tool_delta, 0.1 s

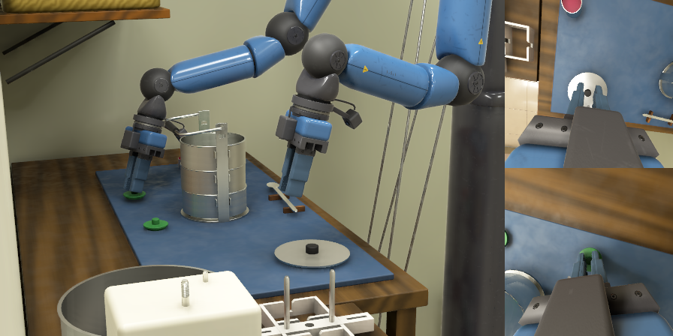R -264 479 1668, -25 94 -23, -68 0 73, 13. L 60 378 1295, -25 97 -8, -30 0 95, 20. Base. Camera 523, 0 26 97, 100 1 0

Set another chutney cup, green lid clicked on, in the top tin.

R496505476500500500487 L500500500 B500500500
